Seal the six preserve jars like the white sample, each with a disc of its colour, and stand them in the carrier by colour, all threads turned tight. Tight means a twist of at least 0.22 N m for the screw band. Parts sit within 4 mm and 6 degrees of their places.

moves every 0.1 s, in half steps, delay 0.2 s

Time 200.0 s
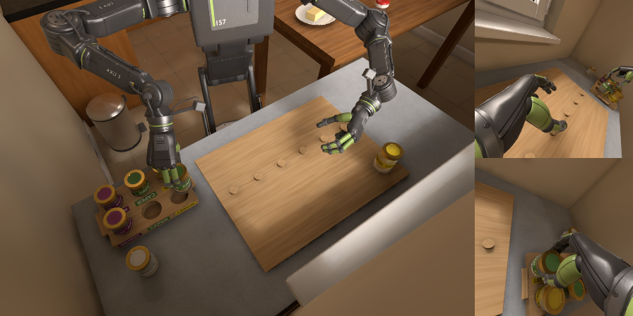C556 R443668346500600501510501400052t516513624i523580625m506581625r490543556l478541551e381600417 L564669380414550492491500600073t515497624i524410625m506409625r490460566l478461559e611642483

R425496444497476500500 L626488502499470501500
R450496462499486501500 L624496504500470500500
R469496479499494501500 L626506505500472500500e504488516
R489496494 L626518505500474500500
R497496500 L614536505500476500500
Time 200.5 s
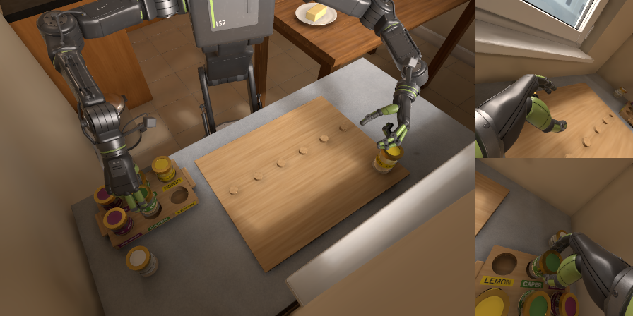C556 R425668332500600500529500404052t515513624i523580625m506581625r490543556l478541551e379603419 L600667379419550468463500593073t515497624i524410625m506409625r490460566l478461559e614637491

L593560506500480500500
R500496503 L565568505500484500500
L530554502500490500500
L508536503499494499500
L500514503
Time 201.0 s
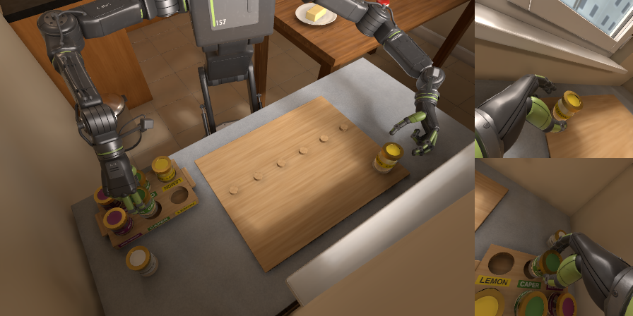C556 R425668332500600500529500404052t515513624i523580625m506581625r490543556l478541551e378603419 L622682380426550455448499585073t515497624i524410625m506409625r490460566l478461559e611644488

R500494503500498500500
L499498501
R500496503
hold
hold
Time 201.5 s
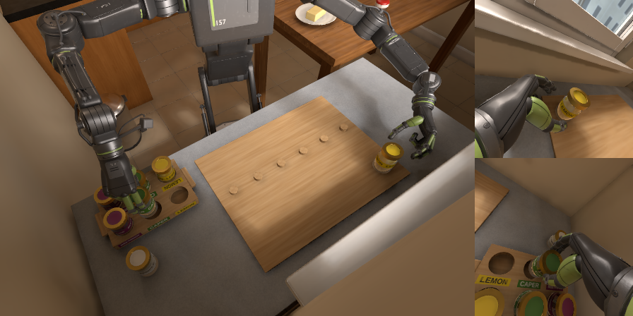C556 R425668332500600500530500404052t515513624i523580625m506581625r490543556l478541551e378603419 L622684380427550454447500585073t515497624i524410625m506409625r490460566l478461559e610645487

R499496501
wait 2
R500496503 L497498503
Ri500491499
Rt500517498
hold
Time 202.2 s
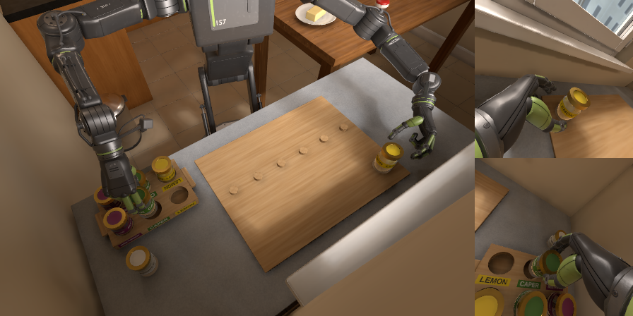C556 R425668332500600500530500404052t515513624i524580625m506581625r490543556l478541551e378603419 L622684380427550454447500585073t515497624i524410625m506409625r490460566l478461559e610645488

hold
hold
R501500504 L492502497
R501504507 L482506492
R503508509 L474512487
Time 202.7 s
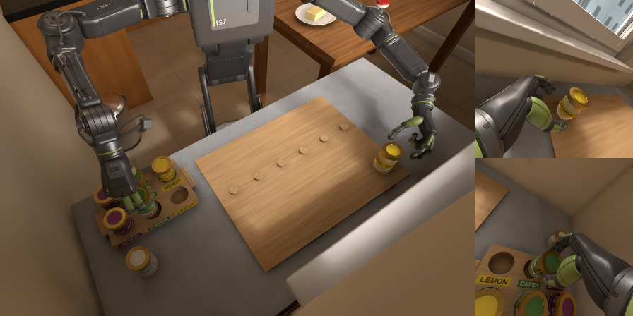C556 R425668332500600500530500404052t514513624i525580625m506581625r490543556l478541551e378603419 L622684380427550454447500585073t515497624i524410625m506409625r490460566l478461559e610646487

R503512509 L471518484
R503520506 L467520482
R501524504 L467518482
R500522503 L471516486e493504487
R500522503t502517497i498492499 L479510489t500493500i500506500m500506500e495502489
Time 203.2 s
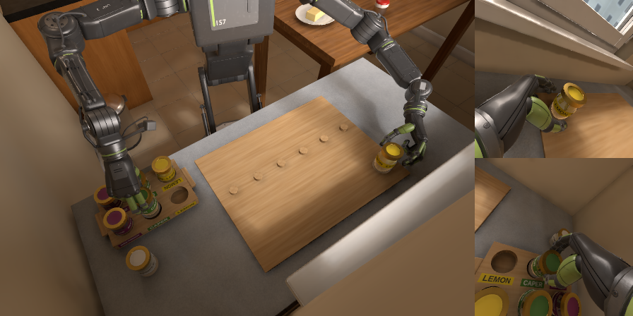C556 R426673333500600500530500404052t514513624i525580625m506581625r490543556l478541551e379605419 L615689375427550454447500585073t515497624i524410625m506409625r490460566l478461559e607649485

R500516503 L486504494t500487500i500512500m500512500
R500512503t502513498i499494499m500494499 L489504497t500487500i500511500m500512500
R500506503t500504500i500498500m500498500 Lt500489500i500507500m500511500
R500502503t499499500i501501500m500501500 Lt500498500i499500500m500500499r500500499
R499500501t499497500i500503500m500503500 Lt501492500i499503500m500502499r500500497l501500498
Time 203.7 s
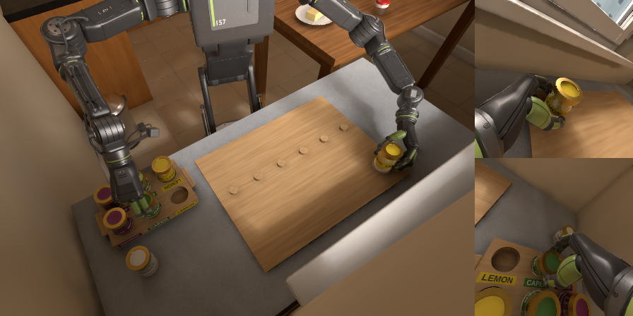C556 R426679333500600500530500404053t515513624i524580625m506581626r490543556l478541551e379606418 L610692372427550454447500585054t515487624i524419626m506419626r490460566l478461559e606650483

Rt499496500i500505500m500505500 Lt501486498i499506499m500505498
Rt500493500i499507500m500507500r500498504l500500503 Lr500500497l501499497
R500496503m500504500l500499503 L497498500t500485498i499510499m499510499r500500497
R500484503t501497500r500498507l501498506 L493488501r500500497l501500498
R503470503500498500500r500500504l500499503 L483478505500502500500r500500497l500500498
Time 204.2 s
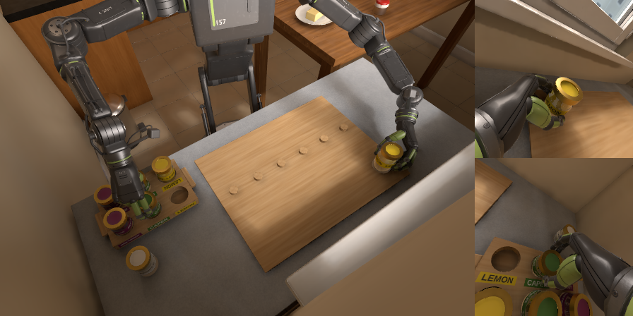C556 R426679333500600500530500404066t514506624i524587625m506588626r490542558l478541552e379607418 L610692373427550454447500585052t515486624i524418625m507418625r490460563l479460556e606650483

R517466515500488500500r500500503l500500503 L456472511500506500500t502484498r500500497l500500498
R533466529500474500500r500500502l500500502 L426470518500512500500
R552470544500454500500r500500502 L399476521500520500500i500508499m500508498r500499498l500499498
R569476556500438500500r500500502l500500501 L383480522500526500500
R573484557500430500500l501500501e507502493 L376486523500530500500e503496497
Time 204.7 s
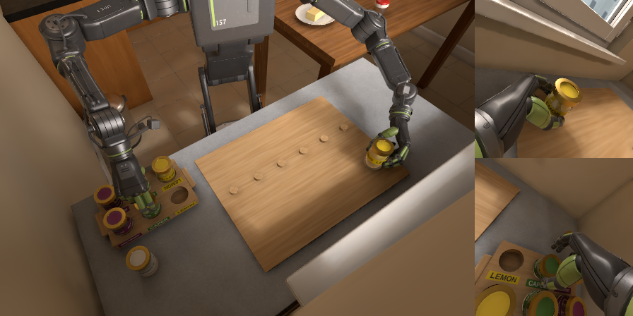C556 R432672337500600500543500410069t515505624i524589625m506589626r490541564l478540558e377605420 L597687375424550460453500588052t514486624i523420625m506419625r490460559l479460553e609647489

R569488553500426500500r500499501e515504486 L378488522499534501500r499499499l500499499e497500489
R565488549500424500500 L378490522499536501500e492506477
R562490546501426499500l500499501 L378494522500536500500
R561492547501424499500 L373496523500538500500t503483498r500499499l500500499
R557494545500426500500 L376498523500536500500
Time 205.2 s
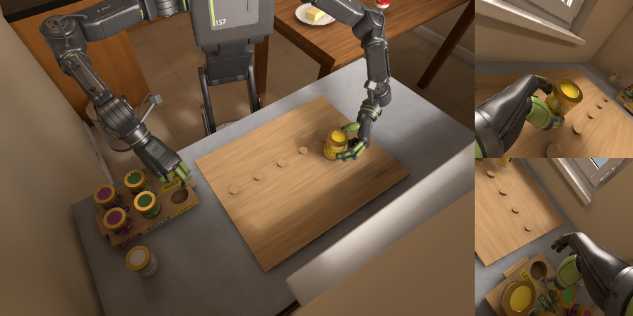C556 R450668351499600499590500457069t515505624i524589625m506589626r490540566l479540559e381607416 L563685381415550484482500598052t514486624i524420625m506419625r490458557l478458552e608647485

R555494544500426500500 L375502525500534500500
R554492543500426500500e559506461 L378506522500532500500e470520451
R557492543500426500500e566502459 L378510522500530500500e465522448
R557494543500426500500e573504461 L382516523500528500500e459524451
R558494544500426500500e577504463 L402518521499520501500e460524461
